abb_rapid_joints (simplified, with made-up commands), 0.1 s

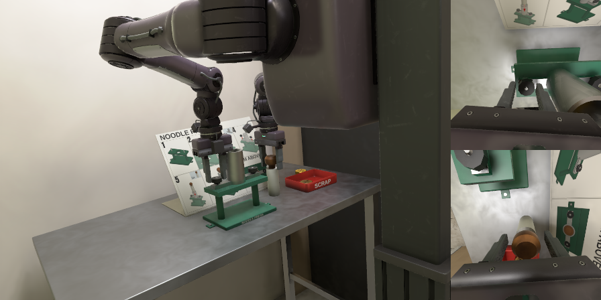R joints 100 35 -125 87 -60 10 51, 525 -223 113, 0 1 -100, 100 1 0, 70. L joints 95 17 -111 91 -71 4 -23, 474 43 146, 0 0 -100, -12 -99 0, 39. Torso joints 802. Base. Camera -367 558 421, 82 -54 -20, -57 -81 -11
T_ROB_R: MoveAbsJ [99.5,35.1,-125.4,86.7,-60.3,9.5,51.1], v10, fine, tool0;
T_ROB_R: g_MoveTo 70.2;
T_ROB_L: MoveAbsJ [95.5,16.5,-110.8,91.0,-70.7,4.4,-22.6], v10, fine, tool0;
T_ROB_L: g_MoveTo 38.7;
Set_torso [802.3];
Set_base [0.0,0.0,0.0];

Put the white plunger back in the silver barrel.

T_ROB_R: MoveAbsJ [99.1,34.9,-125.5,86.4,-59.9,9.3,51.1], v20, fine, tool0;
T_ROB_L: MoveAbsJ [94.9,16.5,-110.7,90.9,-70.7,3.5,6.3], v30, fine, tool0;
Set_torso [806.1];
Set_base [0.1,0.1,0.0];
